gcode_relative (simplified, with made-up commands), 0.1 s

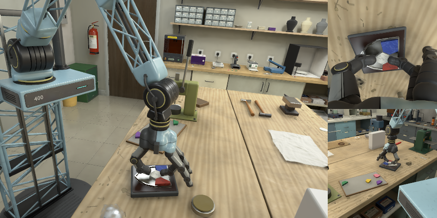R 705 4 34, 0 0 -100, 88 47 0, 28, tips 0 -28 158, 30 111 168, 0 24 160, -30 110 168. Camera 1003 -482 509, -47 79 -39, 84 53 7

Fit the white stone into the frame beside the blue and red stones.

G91 G1 X0.0 Y0.0 Z0.0 A0.0 B0.0 C0.0 S24.5
M100 (middle) 0.0 1.3 1.1
